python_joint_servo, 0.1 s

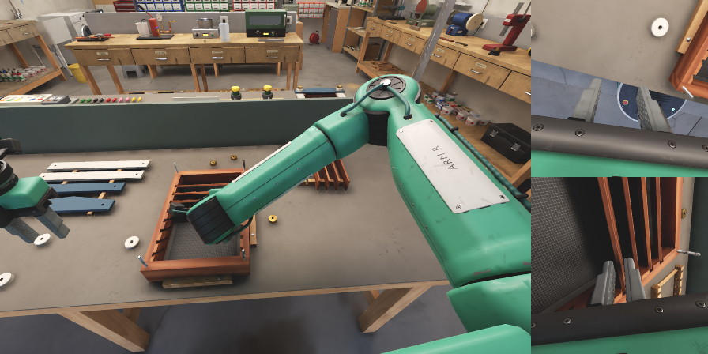R joints 100 9 -114 116 -132 87 -148, 547 25 64, 71 -8 -70, 70 -7 71, 13. L joints 101 74 -89 124 100 -98 50, 447 361 178, 0 -1 -100, 0 -100 1, 45. Torso joints 605. Base. Head -10 42. Camera 138 -12 543, 73 -13 -67, -17 -98 0
right.servo_j([1.743, 0.150, -1.990, 2.016, -2.311, 1.514, -2.589])
right.gripper.move(0.013)
left.servo_j([1.769, 1.297, -1.546, 2.165, 1.740, -1.711, 0.880])
left.gripper.move(0.045)
torso.move(0.605)
base.move(0.000, 0.000, 0.000)
head.move(-0.174, 0.734)

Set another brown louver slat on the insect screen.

right.servo_j([1.814, 0.164, -1.928, 2.085, -2.226, 1.561, -2.591])
